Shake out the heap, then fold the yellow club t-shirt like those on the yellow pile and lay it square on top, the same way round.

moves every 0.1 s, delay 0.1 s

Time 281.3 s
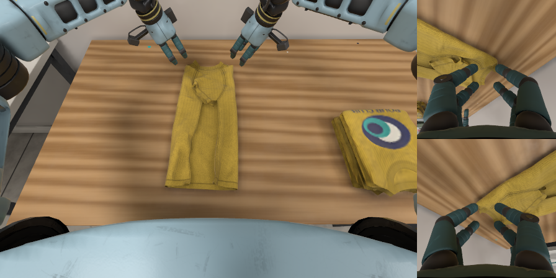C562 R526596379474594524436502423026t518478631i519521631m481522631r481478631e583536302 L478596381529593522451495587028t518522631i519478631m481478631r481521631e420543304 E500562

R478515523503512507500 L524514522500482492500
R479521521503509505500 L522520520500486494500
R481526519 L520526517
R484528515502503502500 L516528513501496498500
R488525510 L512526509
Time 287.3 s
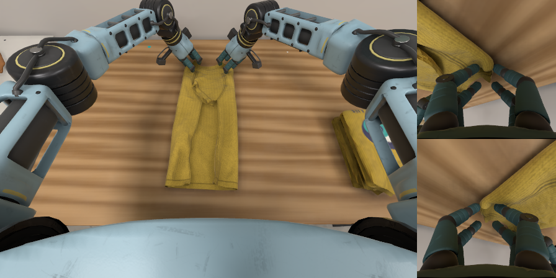C562 R518616390471591530428500431019t518484631i519519631m481517631r481484631e569550306 L486616392533591527436500577018t518517631i519482631m481484631r481515631e438555307 E500562

R498500497t500505500i500496500m500495500r500506500 L502500496t500495500i500505500m500506500r500494500
R498500496t500505500i500496500m500495500r500506500 L502500496t500495500i500505500m500506500r500494500
R498500497t500505500i500496500m500495500r500506500 L502500496t500495500i500505500m500506500r500494500
R498500496t500505500i500496500m500495500r500506500 L502501496t500495500i500505500m500506500r500494500
R498500496t500505500i500496500m500495500r500506500 L502501496t500495500i500505500m500506500r500494500
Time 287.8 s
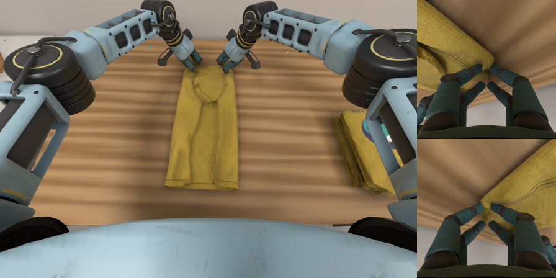C562 R518616389471591530428500431008t518491631i519515631m481510631r481492631e569549306 L487616392533591527436500577006t518510631i519488631m481492631r481507632e437555307 E500562

R498500497t500505500i500498500m500495500r500506500 L502500496t500494500i500506500m500506500r500494500
Rt500505500i500501500m500495500r500506500 Lt500494500m500507499r500493499
Rt500505500m500494500 L500501498t500493500i500506500
Rt500506500m500493499 Lt500492497i500509496m500511495r500488495
R500501499m500492498 Lt500482490i500525486m500527484r500473484
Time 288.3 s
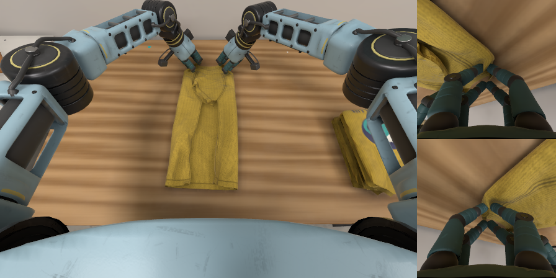C562 R517616389471591530428500431002t518497632i519515631m481508633r481495633e569549306 L487616391533591527436500577001t518507633i519490633m481494633r481506633e436554308 E500562

R500501499t500511494i500484493m500481490r500520489 Lt500473482i500538474m500539471r500461471
Rt500520487i500468484m500468479r500533477 Lt500470480i500541470m500542467r500458466
Rt500526481i500459473m500460467r500542465 Li500541470r500459466
Ri500460474r500541466
Rm500461468
R500500499
hold
R500499499 L500500499
R499495498 L500496498
R497490496 L501491498
R496483494501499499500 L501484496
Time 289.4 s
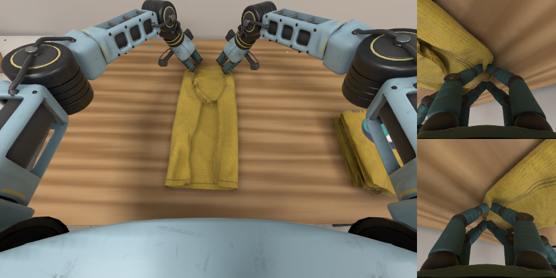C562 R517616389471591530428500431000t518498631i519514631m481505632r481496633e569549306 L487616391533591527436500577000t518506632i519490632m481495632r481505633e436554307 E500562

R496476491 L502477494
R497470488 L501471490
R498467486500500500500 L500467487
R499466485 L499466484
R500466483 L499466483
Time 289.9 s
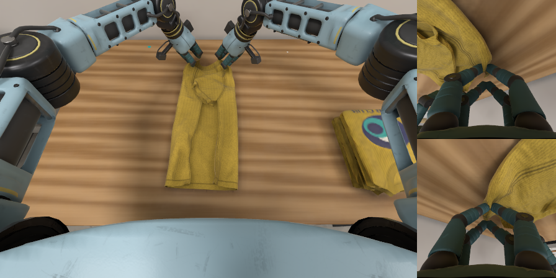C562 R515605385471591531428501430000t518498631i519514631m481505632r481496633e574541305 L488606388532591528436500577000t518506632i519490632m481495632r481505633e430548307 E500562

R500466482 L499466481
R500467480 L499467480
R499468478 L499467478
R499469477 L499468477
R499470475 L499470476
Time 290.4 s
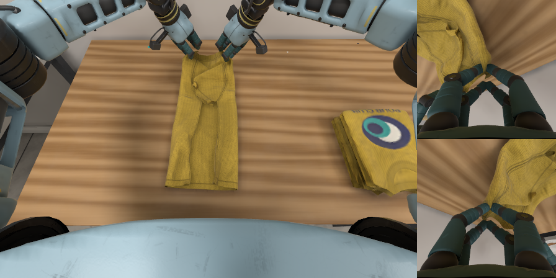C562 R515592378471591531428501431000t518498631i519514631m481505632r481496633e581533302 L488592381532590528436500577000t518506632i519490632m481495632r481505633e421541305 E500562

R498472474 L499472474
R499473473 L498474473
R499475471 L499476471499500500500
R499478471 L498478471
R499481473 L499480472
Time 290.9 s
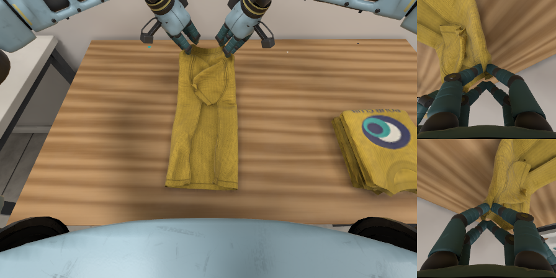C562 R515581368471591531428501431000t518498631i519514631m481505632r481496633e587526297 L487582371532590528436500577000t518506632i519490632m481495632r481505633e414535301 E500562

R499485477 L499485477
R499489482 L499489482
R499493488 L499493488
hold
hold
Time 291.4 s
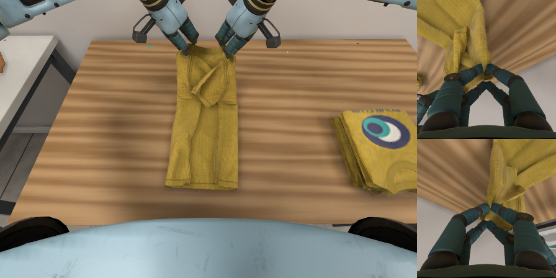C562 R514576360471591531428501431000t518498631i519514631m481505632r481496633e590524295 L487577363532591527436500577000t518506632i519490632m481495632r481505633e410533299 E500562

hold
hold
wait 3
B499500500
B492500500
B479501500
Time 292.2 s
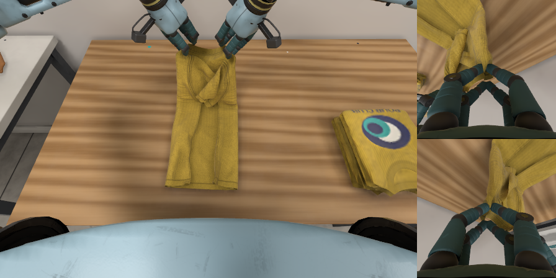C562 R514576360471591530428500430000t518498631i519514631m481505632r481496633e590524294 L487576363532591527436500577000t518506632i519490632m481495632r481505633e410533298 E500562

B464502500
B452503500
B444503499
B441503499
B442502500
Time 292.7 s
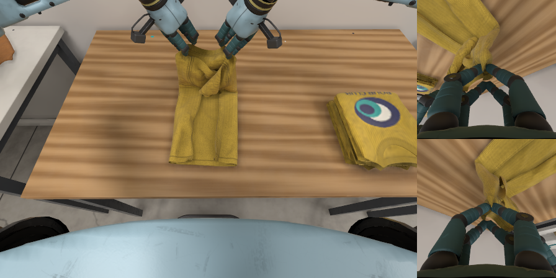C562 R514576359471591531428501430000t518498631i519514631m481505632r481496633e590524292 L487576362533591527436500577000t518506632i519490632m481495632r481505633e410533296 E500562

B449502500
B459502500
B472501500
B487500500
hold
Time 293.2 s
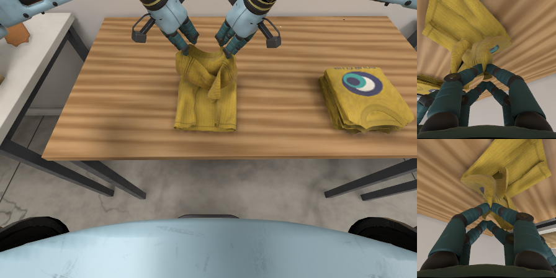C562 R514576361471591531428501430000t518498631i519514631m481505632r481496633e590524297 L487576364533591527436500577000t518506632i519490632m481495632r481505633e411533301 E500562

hold
hold
hold
hold
hold
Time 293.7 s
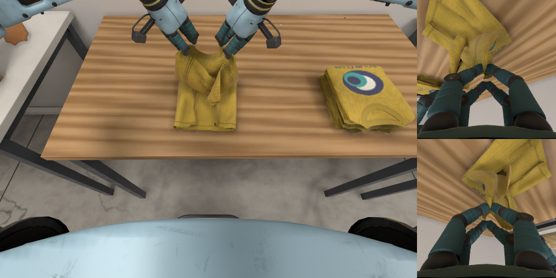C562 R514576360471591530428500430000t518498631i519514631m481505632r481496633e590524295 L487576363532591527436500577000t518506632i519490632m481495632r481505633e410533299 E500562

hold
hold
hold
hold
hold
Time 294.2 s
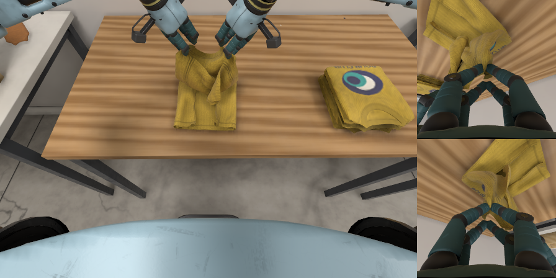C562 R514576360471591530428500430000t518498631i519514631m481505632r481496633e590524295 L487576363532591527436500577000t518506632i519490632m481495632r481505633e410533299 E500562

hold
hold
R500499503 L500498503
R500497508 L500497508
R501495515 L501495515
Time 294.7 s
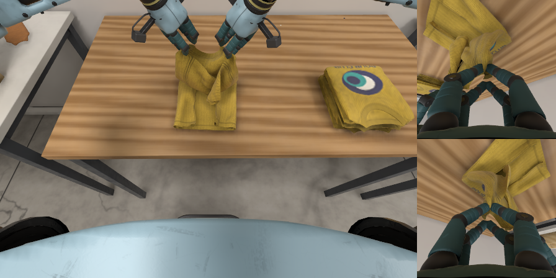C562 R514576361471591530428501430000t518498631i519514631m481505632r481496633e589524295 L487576364532591527436500577000t518506632i519490632m481495632r481505633e411533299 E500562

R501495521 L501495521
R501495527 L501495527
R501496531 L501496531
R502498535 L501498535
R502500536 L501500536
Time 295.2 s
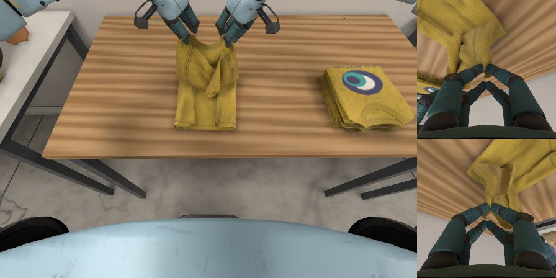C562 R515575372471591530428500430000t518498631i519514631m481505632r481496633e583526299 L487575375533591526436501577000t518506632i519490632m481495632r481505633e419534303 E500562

R502503533501501501500 L501503533
R501507526 L501507525502500500500
R501513510503501500500 L500513510503500500500
R500517494504500500500 L500517495505500500500
R499515479505500500500 L499515479505499500500
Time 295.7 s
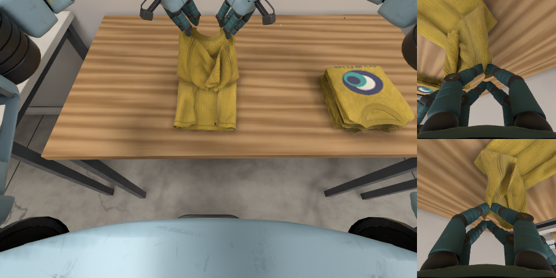C562 R515578381471590532428501431000t518498631i519514631m481505632r481496633e578530301 L487578383533590528436499577000t518506632i519490632m481495632r481505633e425536305 E500562

R499511469505500500500 L498511469505499500500
R499507464505500500500 L498508463505500500500
R499506462506500500500 L498506462506500500500
R498506462506500500500 L498506462506500500500
R498506463506500499500e518490487 L498506463506500499500
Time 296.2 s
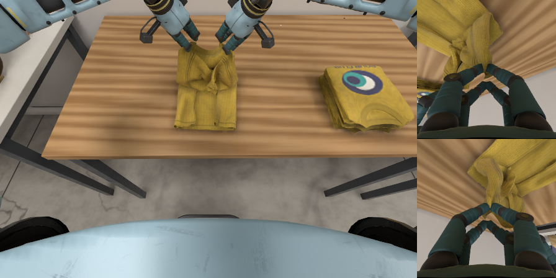C562 R515582368471587539428507431000t518498631i519514631m481505632r481496633e589527297 L487582371532588536435492576000t518506632i519490632m481495632r481505633e411536300 E500562

R498505465505499500500e515490488 L499505465505501499500
R498505468505499500500 L499505468505501499500
R499504474504500500500 L499504473504501500500
R499503480503500500500 L500503480503500500500
R500502487 L500501487
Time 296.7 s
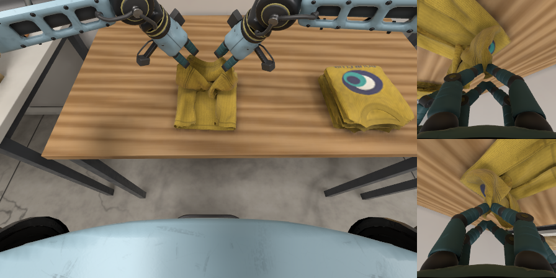C562 R514584357471584545428512432000t518498631i519514631m481505632r481496633e594524293 L486584360533584542436488576000t518506632i519490632m481495632r481505633e403536296 E500562

hold
hold
hold
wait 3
L500500500
hold
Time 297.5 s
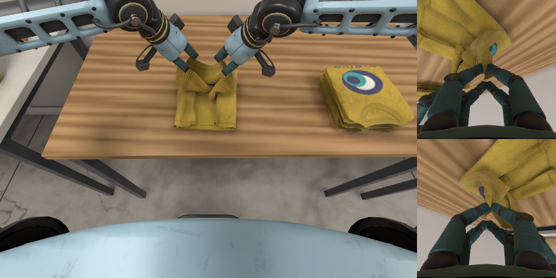C562 R514584355471584546428512432000t518498631i519514631m481505632r481496633e595523292 L486584358533584542436487575000t518506632i519490632m481495632r481505633e402536295 E500562

hold
hold
R500501495501500500500 L499501495501500500500e498497498
R500502490502500500500 L499502489502500500500
R500505483504500499500 L499505483504500500500
R499508478505500499500 L499508477505501500500
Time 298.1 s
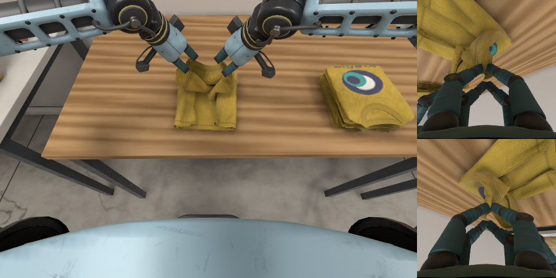C562 R514585354471584547428513432000t518498631i519514631m481505632r481496633e596523291 L486585357533584544436486575000t518506632i519490632m481495632r481505633e401535294 E500562

R499512474506500499500 L499512474506501500500
R499515472507500499500 L498515472507500500500
R499517472507499500500 L499517472507500499500
R499519472507499500500 L499519472507500499500
R499522474507500500500e501509503 L499521473507500499500
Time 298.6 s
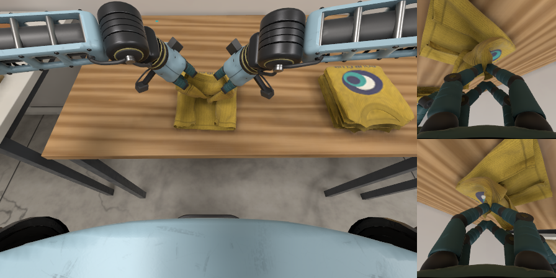C562 R513590344472579554428520433000t518498631i519514631m481505632r481496633e598525290 L485590347533579551436480574000t519506632i519490632m481495632r481505633e396539290 E500562

R499524475508500499500 L499524475507501500500
R499526477508500499500e501519507 L499526477507500500500
R499527479507500500500e502529508 L499527479507500500500
R499526481506500500500e502535508 L500526481507500499500
R499525484506500500500e502537507 L501524484506500499500
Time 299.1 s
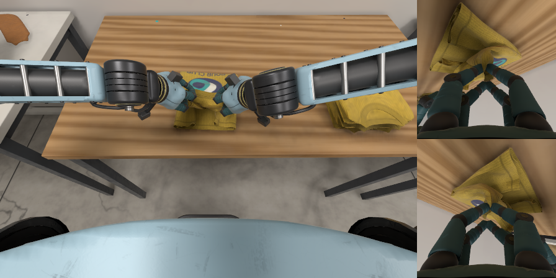C562 R513600335473574562428528436000t518498631i519514631m481505632r481496633e599533293 L485600338534574559436473571000t519506632i519490632m481495632r481505633e393545289 E500562

R499521488505500500500e504534504 L500521488505500500500
R500516491 L500516491
R500510495502500500500 L500511494502500500500
hold
hold
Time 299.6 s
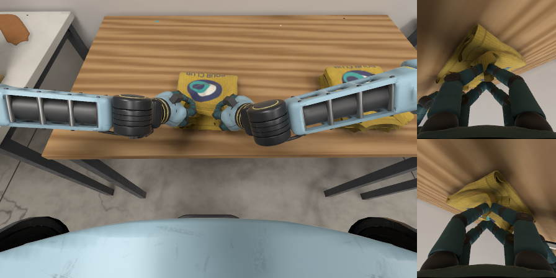C562 R513608331473570566429531437000t518498631i519514631m481505632r481496633e599543294 L485608334534570563435469570000t519506632i519490632m481495632r481505633e393550288 E500562

hold
hold
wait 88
R500502497500500501500t500523484i500463477m500464472r500537470e501507499 L500501498t500473482i500538473m500538470r500462470
R500503496t500508492i500478488m500481486r500520485e504511498 L500503497t500488491i500522487m500520486r500479485
R501503496t500489498i500499498m500505497r500494496e503509498 Lt500507497i500498497m500494496r500505496
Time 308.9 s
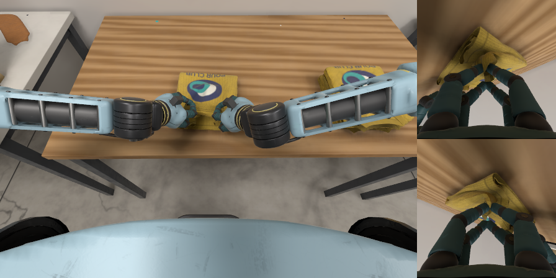C562 R513608331472570566428531437000t518497631i519513630m481506632r481496632e600544294 L485608334534570563435469570000t519506632i519491632m481495632r481505633e393550288 E500562

R501502497t500481500i500509501m500516499r500482499 Lt500515499i500487500m500483499r500517499
Rt500480501i500512502 Lt500516500i500484501
Rt500486501r500486501 Li500486501r500514501
Rt500495501i500505501 Lt500505500i500494500
Rt500501500 Lt500500501i500499500
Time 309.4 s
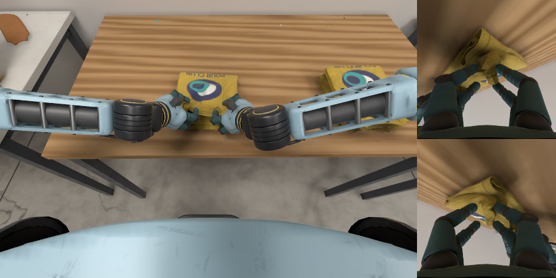C562 R513609331472570566428531437029t518476631i519522631m481521631r481479631e600545293 L485608334534570563435469570030t519523631i519477631m481479631r481521631e393550288 E500562

Lt500499500
Rt500501500m500501500 Lt500499500
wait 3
R500498495498500500500 L500498495498500501500e499494501
R500496490495500500500 L499496490495501501500e500490500
R500492485491501500500 L498493484490500501500
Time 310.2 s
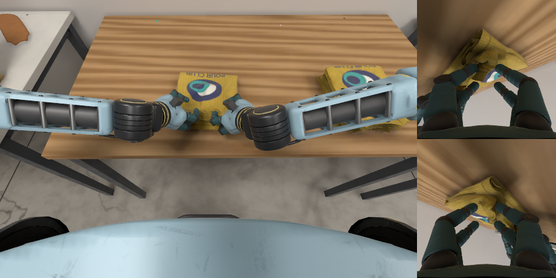C562 R513608330472571564428529437028t518478631i519522631m481522631r481478631e600545293 L485608332534571561436470571028t519522631i519478631m481478631r481522631e393549288 E500562

R502489481487501500500 L496490481487500501500
R506484480484500501500 L492485480483500501500
R511481482481500501500 L489481482481500501500
R515478484480500501500 L485477485480500501500
R517477487479501501500t500498500i500502500m500502500r500498500 L482477489480500501500t500502500i500498500m500498500r500502500
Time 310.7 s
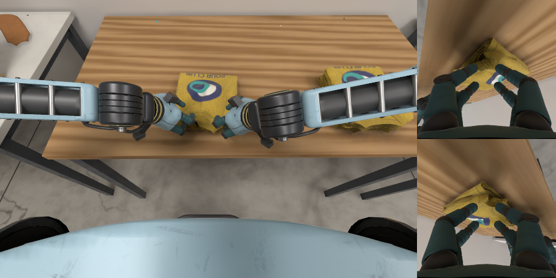C562 R515603322472583548428514433028t518478631i519522631m481522631r481478631e605539289 L481603325533583544436485575028t519522631i519478631m481478631r481522631e390543285 E500562

R516481492481504502500 L482481495481496500500
R515486497483508503500t500496500i500504500m500504500r500496500 L484485500482492499500t500504500i500496500m500496500r500504500
R513490503484511504500 L486490504484488498500
R513493507485514504500t500496500i500504500m500504500r500496500 L488492507485486498500t500504500i500496500m500495500r500504500
R512494510486515504500m500503500r500497500 L489494509485486498500i500497500
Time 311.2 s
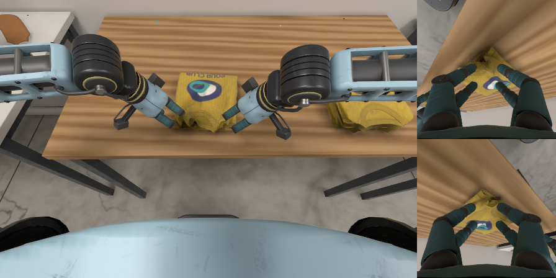C562 R521598321472591529421495440036t518474631i519526631m481526631r481474631e610537284 L474598325531592526428505569036t519526631i519474631m481474631r481526631e387540282 E500562

R511495512486515503500t500496500i500505500m500505500r500495500e500497499 L489495511486485498500t500504500i500495500m500495500r500505500e504495504
R511496513486515503500 L490496512486485498500
R511496514486515503500t500495500i500505500m500505500r500495500 L490497512486485498500t500505500i500495500m500495500r500505500
R511497514486515504500 L490497512486485498500
R511498513487515504500 L490498512486485498500
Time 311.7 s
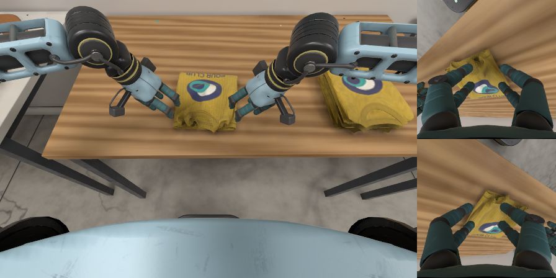C562 R526596326472595517410481460047t518468631i519532631m481532631r481468631e610536283 L470596330529595513416519550047t519532631i519468631m481468631r481532631e389538283 E500562

R510499511488516503500t500499500 L490498511487484499500t500501500
R510499509488516501500 L490499509488483500500
R510499507489517500500 L490499508490483501500
R510499507490517499500 L491500507490483501500
R510500506491517499500 L491500507491483502500
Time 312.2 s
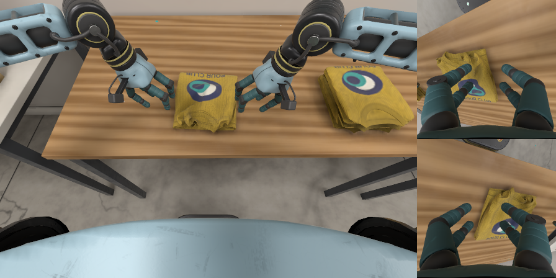C562 R530596330473596507405474485049t518467631i519532631m481532631r481468631e609537284 L466596334528596504407526526049t519533631i519467631m481467631r481532631e390538285 E500562

R509500505491516499500 L492500506491484502500
R508500504493513500500 L494499505493487501500
R506500503494510500500 L495499503495490501500
L497499502
hold
